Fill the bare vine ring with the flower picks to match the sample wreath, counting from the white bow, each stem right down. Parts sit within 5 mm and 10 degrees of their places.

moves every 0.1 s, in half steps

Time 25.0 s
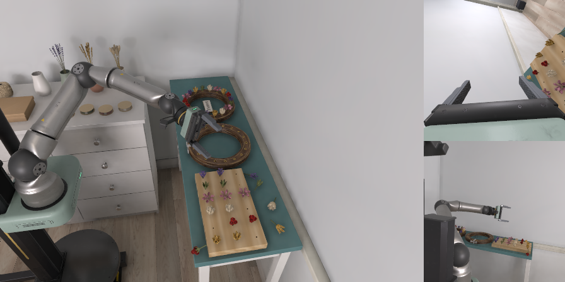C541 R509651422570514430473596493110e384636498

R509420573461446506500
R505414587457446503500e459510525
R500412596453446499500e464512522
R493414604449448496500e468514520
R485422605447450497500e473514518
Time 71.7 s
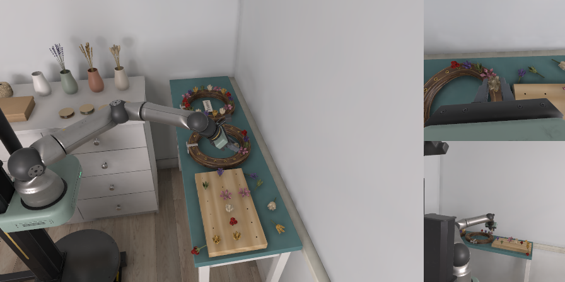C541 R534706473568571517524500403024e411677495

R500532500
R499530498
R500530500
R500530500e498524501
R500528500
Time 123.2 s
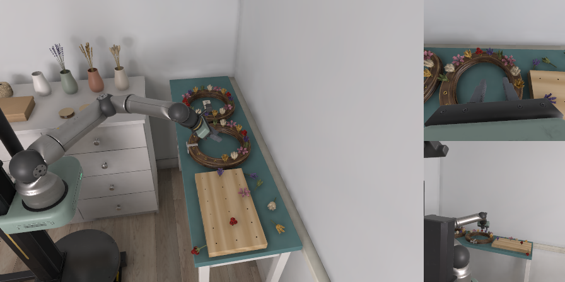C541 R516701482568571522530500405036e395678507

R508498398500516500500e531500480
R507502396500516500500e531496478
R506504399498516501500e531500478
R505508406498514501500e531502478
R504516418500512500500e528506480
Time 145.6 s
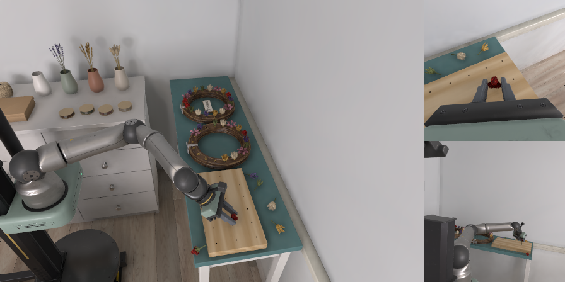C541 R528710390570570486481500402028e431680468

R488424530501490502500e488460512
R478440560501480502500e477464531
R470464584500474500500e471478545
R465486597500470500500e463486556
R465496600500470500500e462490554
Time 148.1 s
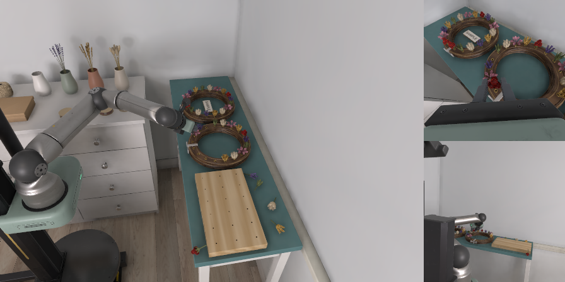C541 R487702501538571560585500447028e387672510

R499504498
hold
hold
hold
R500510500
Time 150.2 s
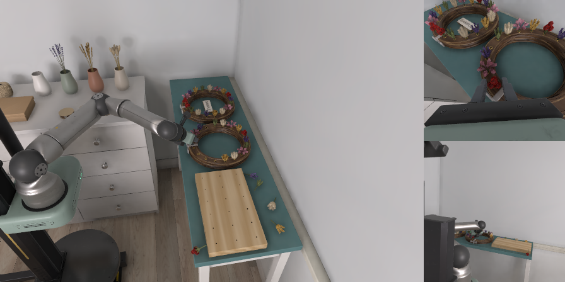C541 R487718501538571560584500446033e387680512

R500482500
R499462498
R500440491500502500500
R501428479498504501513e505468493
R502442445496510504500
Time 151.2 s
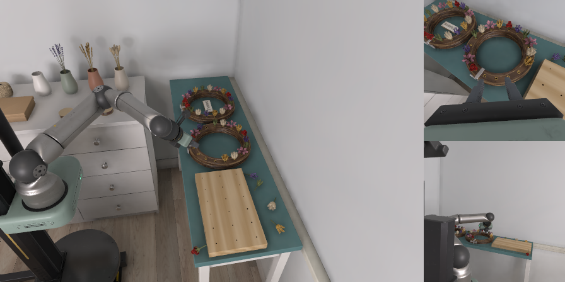C541 R488701471543577547573500432046e396666504

R502500396493518508500e545500469
R502502396493520508500e540480464
R504502395493520508500e536464460
R503500394493518508500e540476458
R503500394493518508500e547494455
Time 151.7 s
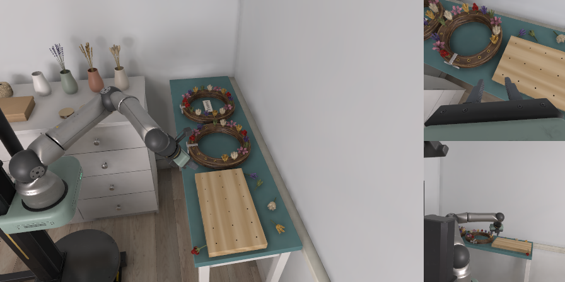C541 R488701442545583534560500420046e407660493

R502500396493518508500e548500452
R502500396494518510500e548500447
R504500395495520509500e548502443
R504500395495520509500e545502442
R502502396495518509500e543502439
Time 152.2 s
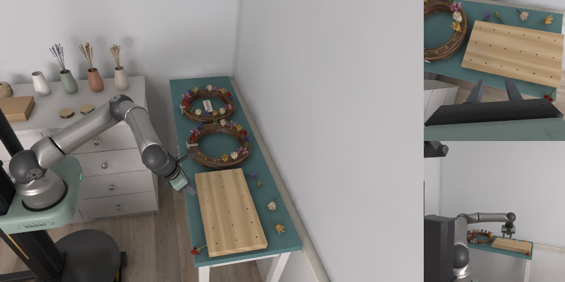C541 R489701412542588521544500410046e421660478

R502502396495518509500e541504435
R504500395495518509500e540506431
R504500395495518509500e536504429
R503502398497518508500e533504426
R501508403497518508500e528508430
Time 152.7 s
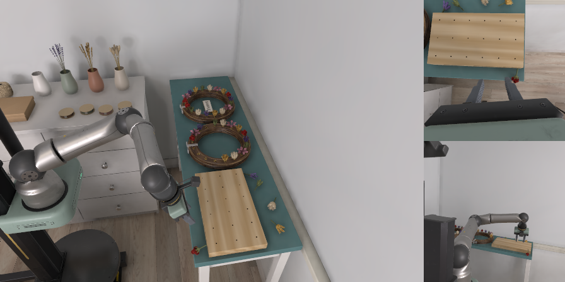C541 R490701383537592511528501404046e432661458

R502512414496516506500e523512438
R502520437498512505500
R500524460499508503500
R500520482498504501500
R499512494
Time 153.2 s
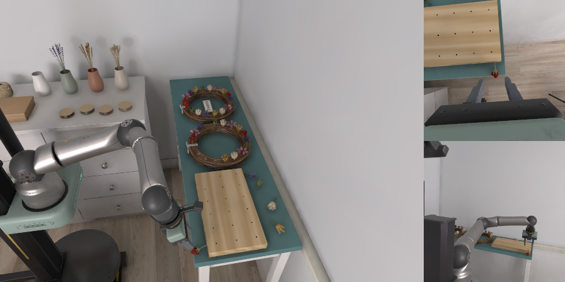C541 R490706368534594507519500402046e436664446

R500506500
R500504500
hold
hold
hold
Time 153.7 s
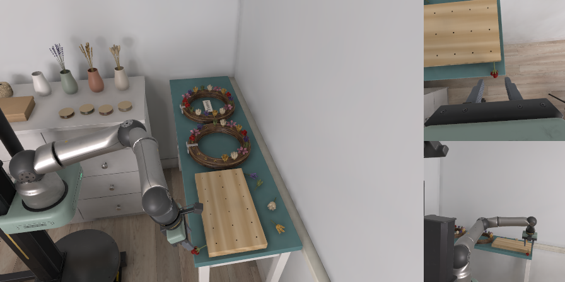C541 R490707367534594506518500402046e436665446

R508510503500502500500
R515522504
R520536504500502500500
R519548502500504500500
R512556501e506536504
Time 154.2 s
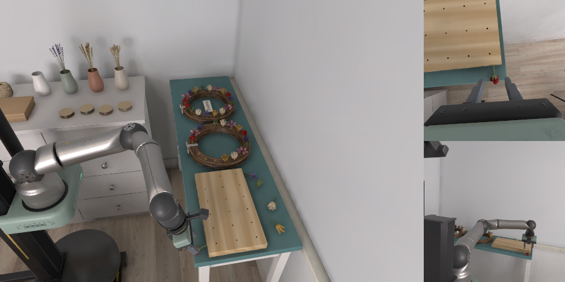C541 R495717368534594505516500401046e437669447

R507558501
R503550501
R501538502
R500524500
R499512498
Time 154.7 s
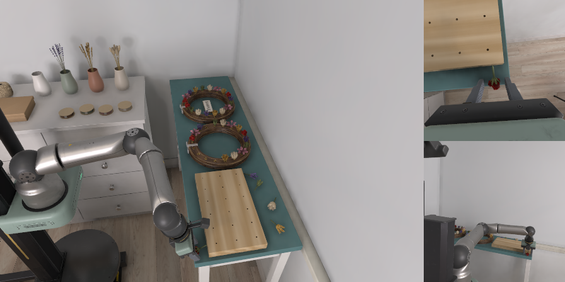C541 R495727368534594505516500401046e438675447

hold
hold
R500500500500500500497
hold
R500500500500500500497
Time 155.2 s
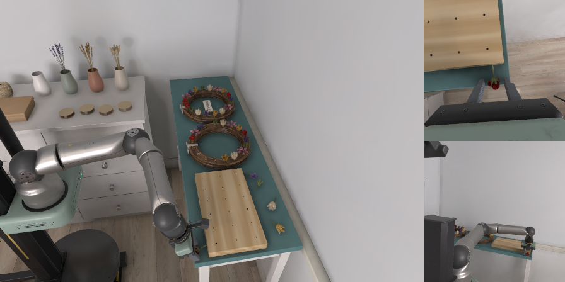C541 R495728368534594505516500401040e438676447

hold
R500500500500500500497
hold
R500500500500500500497
hold
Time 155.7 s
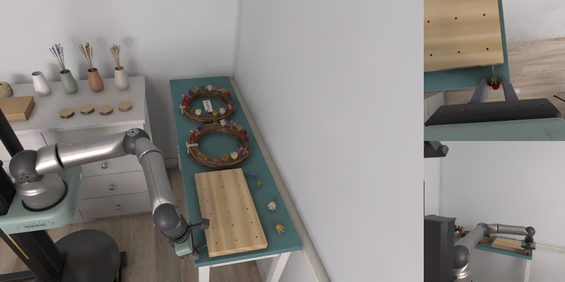C541 R495728368534594505516500401034e438676447

R500500500500500500497
hold
R500500500500500500497
hold
R500500500500500500497
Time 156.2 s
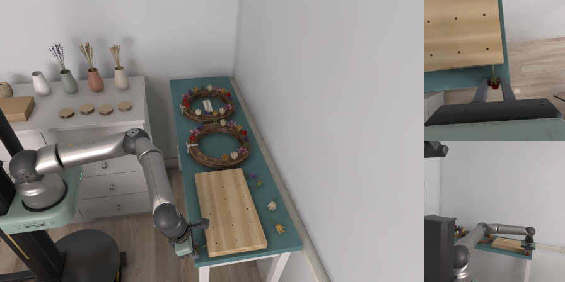C541 R495728368534594505516500401026e438676447

hold
R500500500500500500497
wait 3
R500482500
R500460500
R501436502e496472497
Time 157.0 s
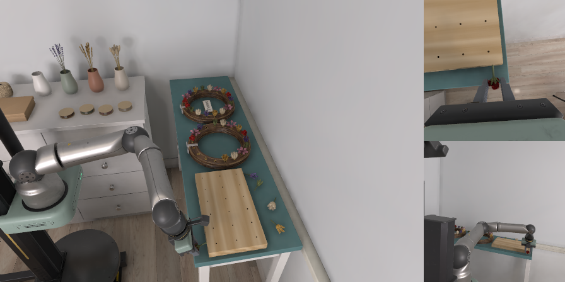C541 R495721368534594505516500401026e437673447

R501424506501504502500e494468501
R503436534500514509500e489474523
R507458564499522516500e486490545
R512478579498526519500e485504552
R510492580499528521500e487510546
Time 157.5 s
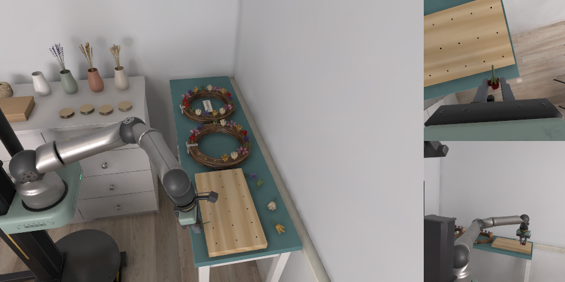C541 R497709382523597500498500400026e434669455

R509500582502530521500e488510539
R509502581502530521500e489508532
R509502581503528521500e492508524
R509500582505528520500e491490518
R510500580507528519500e489468510
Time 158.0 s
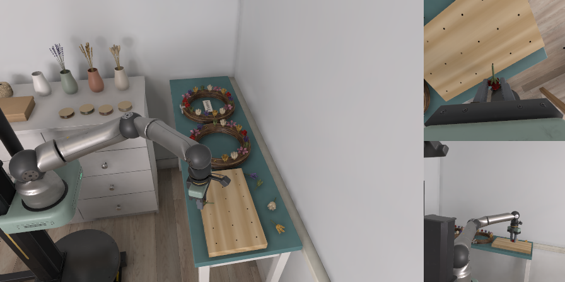C541 R499709405502600499470500405026e431669464

R511500581507528519500e488458504
R509500582508530521500e491460495
R509500581509528518500e495464489
R510502580511528517500e497468484
R510506580512528516500e501476479
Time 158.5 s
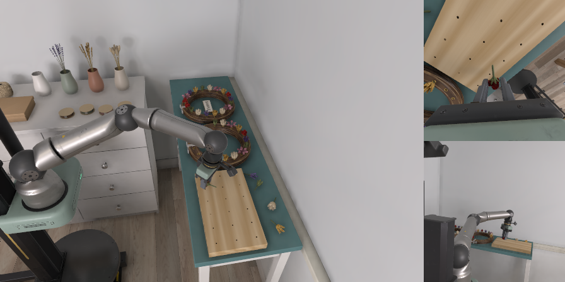C541 R502709428485599509445500416026e429659462

R510518575512526514500e505496487
R507530564511522513500
R504540536506514508500
R501542511
R501530502
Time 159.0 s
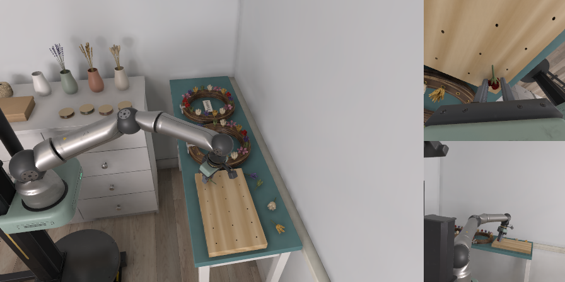C541 R503719439480596517434499425026e431662461

R500516500
R500506500
R500504500
hold
hold
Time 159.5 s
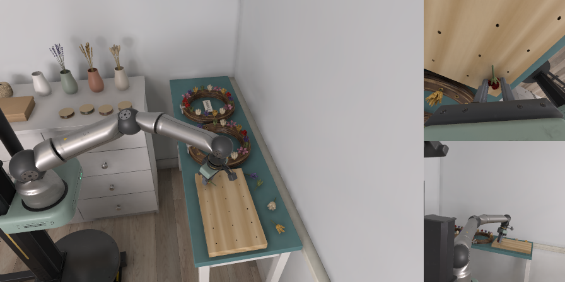C541 R504720439480596517434500425026e431663461

hold
R500498500500500500505
hold
hold
hold
R500498500
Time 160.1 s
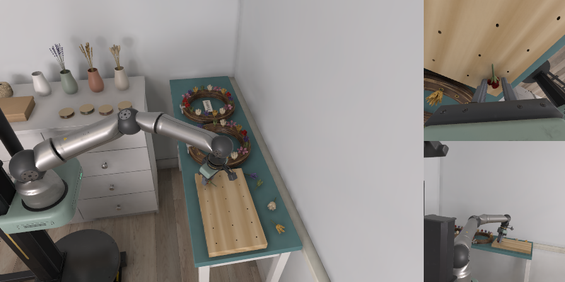C541 R503720439480596517434500425031e431663461

R500480500
R500458500
R500432500e493458481
R500414500500498500509e490444471
R500404500500490496500e489444472
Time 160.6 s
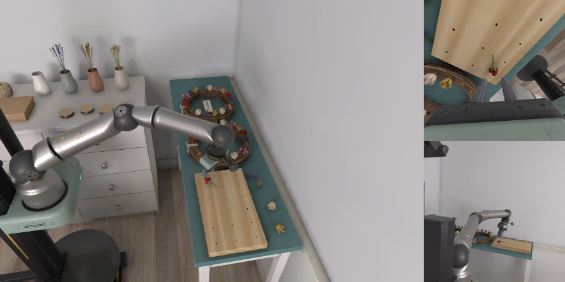C541 R504706439480596517435500424039e429654457

R500410500500480491500e484444477
R500438500499464485500e479454497
R502468499497450479500e476468523
R501490502495442480500e475476535
R500496500493442481500e472476534
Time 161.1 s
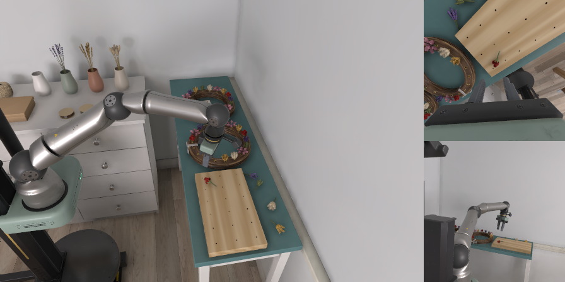C541 R504691439488599510463505407040e424643459

R501498497490442480500
R500500500489440483500
R502500499486440485500
R502500499486442485500e472492538
R500500500485442487500
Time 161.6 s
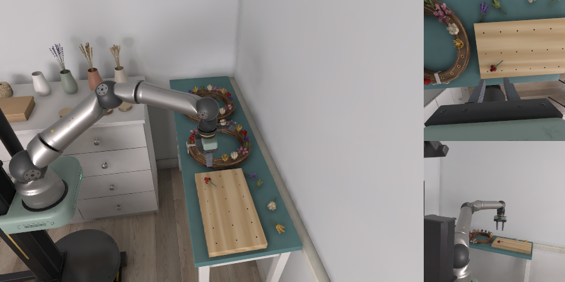C541 R504691439504600496525495403040e415638468

R500500500481442489500
R502500499479442490500
R500500500479442493500
R502500499478442495500
R500500500475442495500
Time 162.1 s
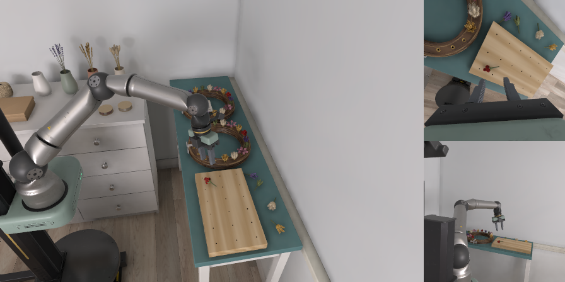C541 R504691439518597484572475435040e407634475

R500500500473444495500
R500498500472446498500
R502500499471446501500
R500500500470446502500
R500498500468446503500
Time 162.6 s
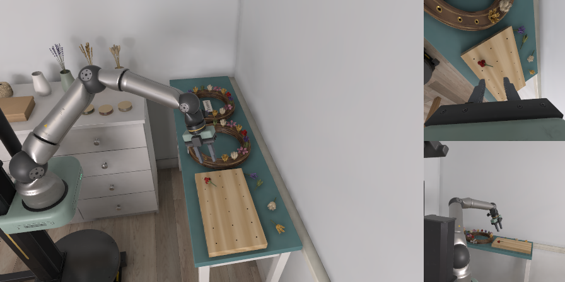C541 R504691439532590472593464489040e399630480

R502498499466448503500e475498521
R502500499466450503500e477514536
R500500500464450504500e478518537
R500500500461452508500e478520533
R502502499460454509500e481520529
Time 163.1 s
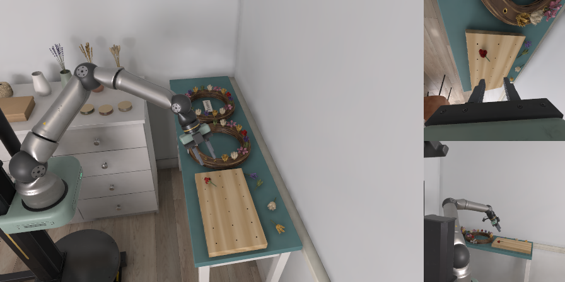C541 R505691438545581461585475546040e393632488

R502510499458456510500
R499516498460460509500
R500530500472470507500
R500538500485482505500
R500530500492494502500
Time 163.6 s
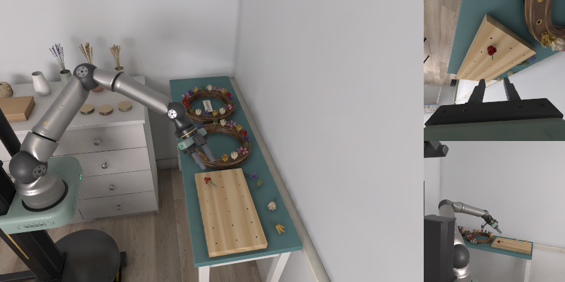C541 R505697438553571454566499575040e390635493

R500518500
R500508500500500500500
R499504498
hold
hold
hold
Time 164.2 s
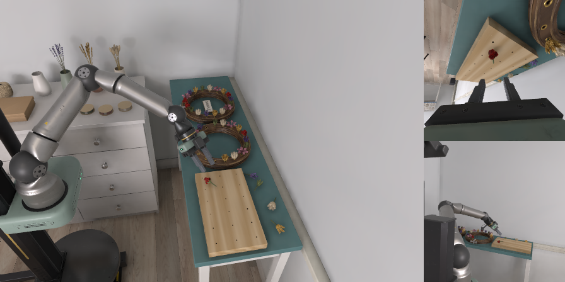C541 R505700438553571454566500575040e390637493

R502510499
R502522499500502500500
R502536499
R502548499500502500500
R501556497
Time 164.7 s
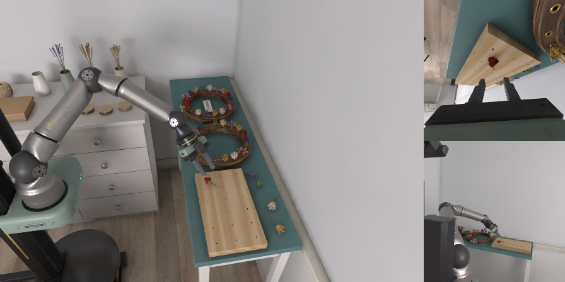C541 R505707438553571453567500574040e392640495

R502558499
R500548500
R500536500
R500522500
R500512500
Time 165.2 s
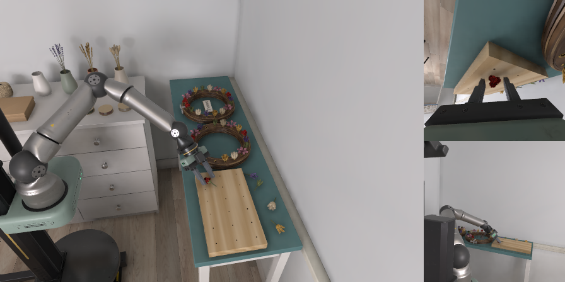C541 R505719438552571453567500574040e395646496

hold
hold
R500500500500500500497
hold
hold
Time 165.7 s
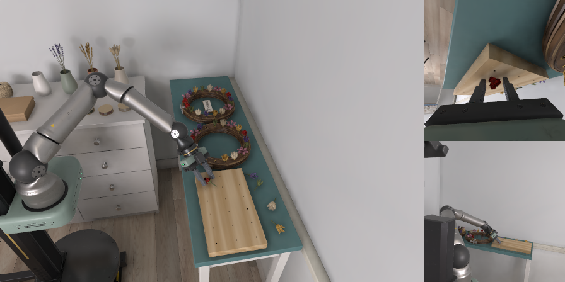C541 R505720438553571453567500574037e396646496

R500500500500500500497
hold
R500500500500500500497
hold
R500500500500500500497
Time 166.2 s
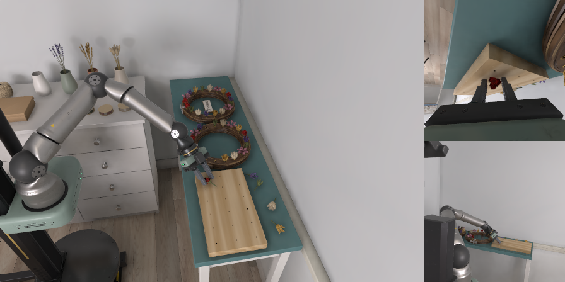C541 R505720438553571453567500574028e396646496

hold
R500500500500500500497
hold
R500500500500500500497
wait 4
R500480500
R500458500
R500434500
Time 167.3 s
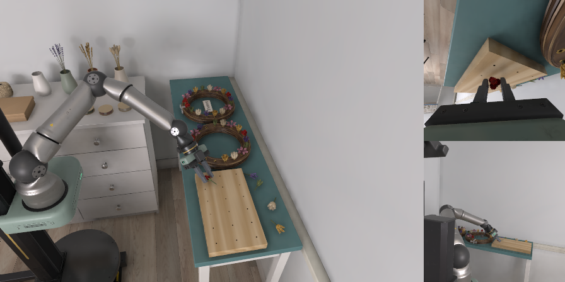C541 R505715438553571453567500574026e394644495

R499414503502500499500
R496410511512500496500
R494418523524502495500
R487444537540502491500
R484474553554504487500e468420444
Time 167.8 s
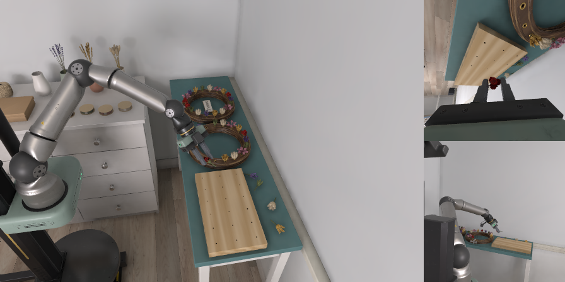C541 R504695441555575462567487573026e387627487

R483492555558506487500e473424435
R484500557559506489500e480428423
R484498553560510490500e484440423
R484498553559516493500
R484500553556522497500
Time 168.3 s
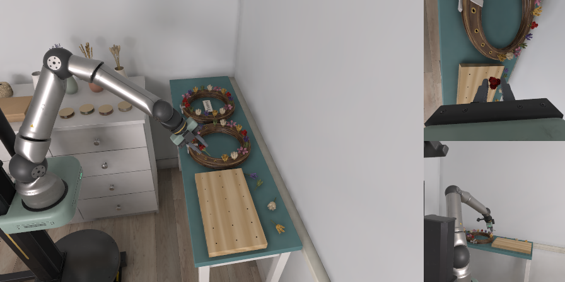C541 R499693458563578505569442543026e381609468

R484500548554526500500
R485500546552530506500
R487500542551534508500
R487500542547536510500
R487500537546538511500
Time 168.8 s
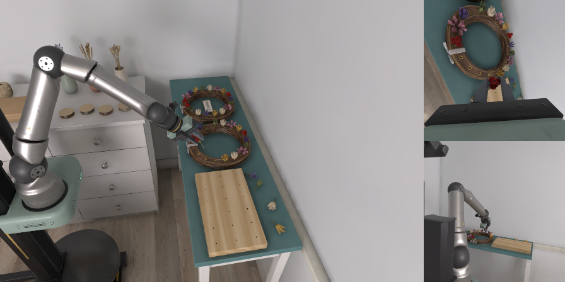C541 R495693471564574523577437488026e378605463

R487500537544540512500
R488500535542542513500
R490500534540542514500
R489500532541542515500
R489500532541540515500e487506520
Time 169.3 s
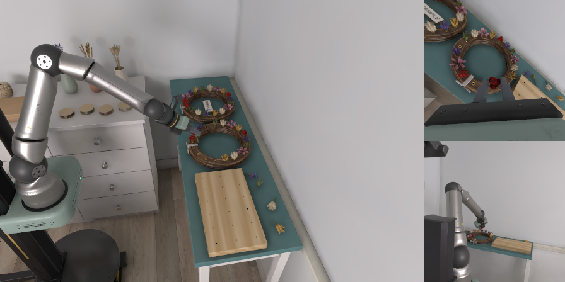C541 R492693481565572527567463436026e375605465

R489504532541540515500
R490512534539540516500
R490520529537538515500
R493532521525526510500
R496540511513514505500
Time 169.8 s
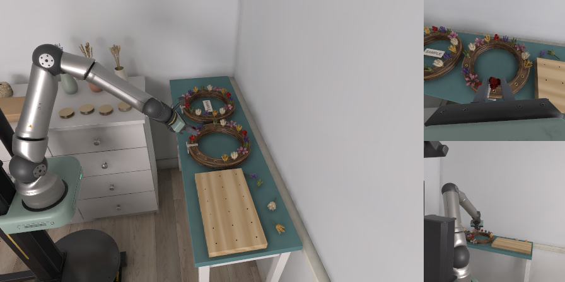C541 R489696489564571529544496410026e374608470

R499532503505506502500
R500516500
R500506500
R500504500
hold
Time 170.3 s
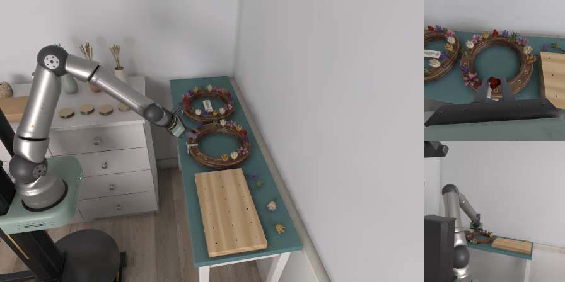C541 R489702489565571529540500409026e376609471

hold
R500510500
R500522500
R500530500
R500532500
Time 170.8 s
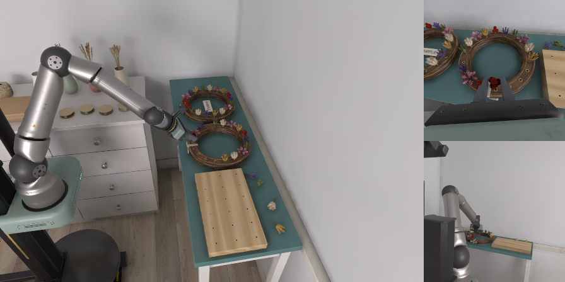C541 R489706489565571529541500409026e378611474

R500532500
R500530500
R500530500
R500528500
R500526500
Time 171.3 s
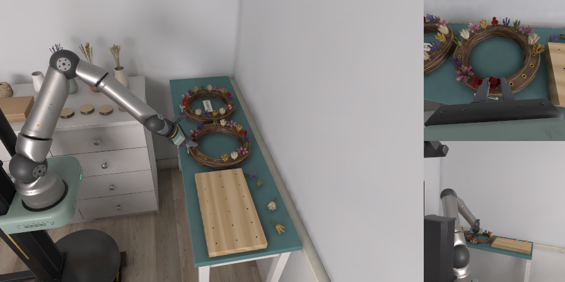C541 R489715489565571529541500409026e381616479

R500520500
hold
R500502500
hold
hold
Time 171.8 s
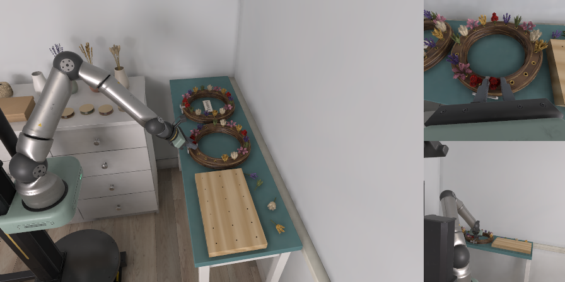C541 R489718489565571529541500409026e382618481

R500500500500500500505
hold
hold
hold
R500496500
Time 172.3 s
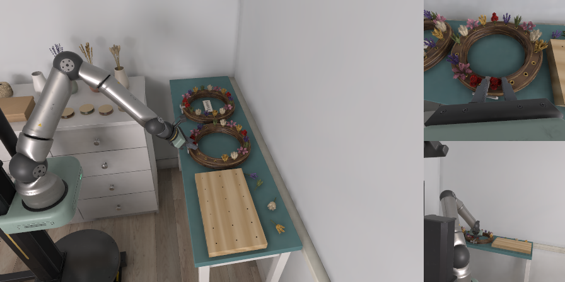C541 R489717489565571529541500409031e382618481

R498482501
R500464500e487476478
R505442497501502502500e485464461
R517430489499508503513e487462451
R544442472499518503500e504486476
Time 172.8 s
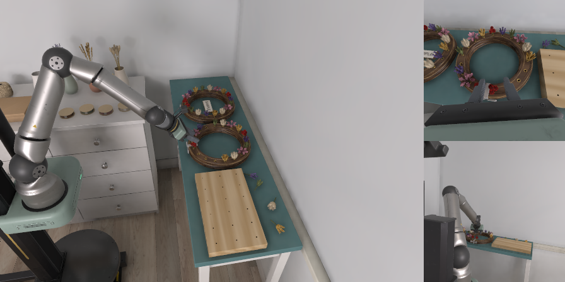C541 R492704487565571526536500407044e379611473

R571464458498528505500e522524522
R582486453497534508500
R583496450499536507500
R583500450499536507500
R584500449498536505500
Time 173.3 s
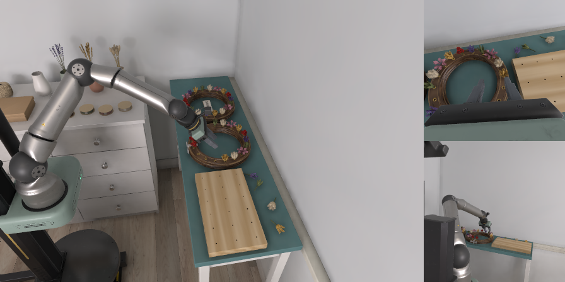C541 R515701474564576503505500400044e390626485

R583500452500534504500
R583500450503534505500
R582500449503534505500
R581502451501534506500
R576508456501532506500
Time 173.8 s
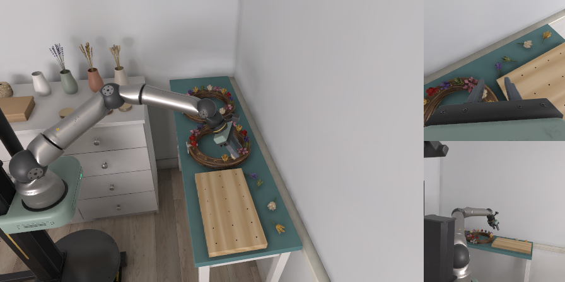C541 R535701461558580485475500403044e412650484

R566516463502528504500
R547522473503520501500
R530524483503512501500
R514518493
R505512497
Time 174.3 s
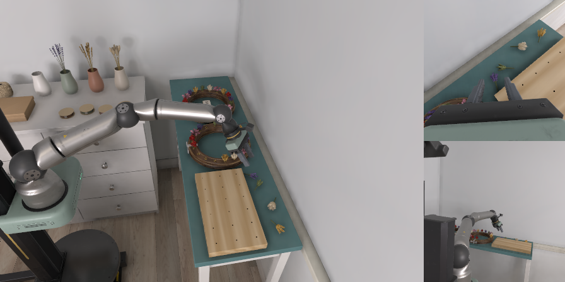C541 R547707454552582476459500409044e426663472

R501504502
hold
R500502500
hold
hold
hold
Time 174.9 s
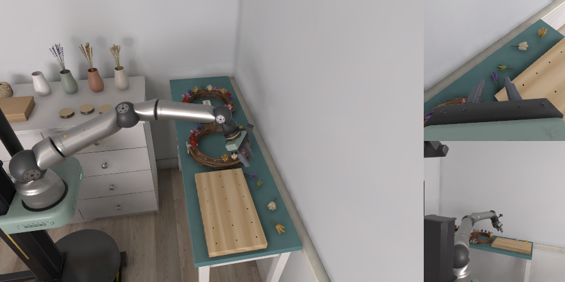C541 R547707454553582477459500409044e426663472

R510510497
R521522492500498500500
R523538488
R522546491500498500500
R518554496500498500500
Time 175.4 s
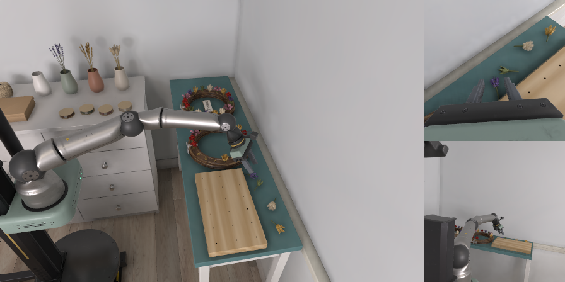C541 R552716452553582477460500408044e430670466

R511558495500498500500
R504548498
R502536499
R501522502
R500512500
